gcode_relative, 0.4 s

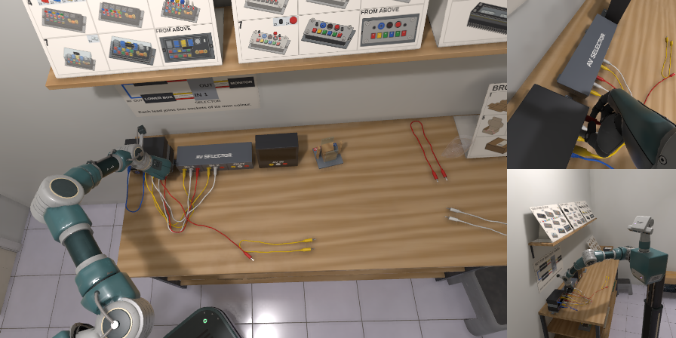R 578 -397 96, 42 19 -89, -60 -68 -42, 0, tips 16 36 105, 19 56 108, 7 45 62, -10 43 56, -22 42 51. Base. Camera -161 -434 1276, 38 -18 -91, -61 -79 -10

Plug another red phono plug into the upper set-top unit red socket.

G91 G1 X-9.0 Y4.9 Z-2.1 A0.2 B0.4 C-0.2 S0.4
M100 (thumb) -5.3 -20.9 12.3
M100 (index) -4.8 21.2 13.8
M100 (base) 0.3 -0.2 0.0
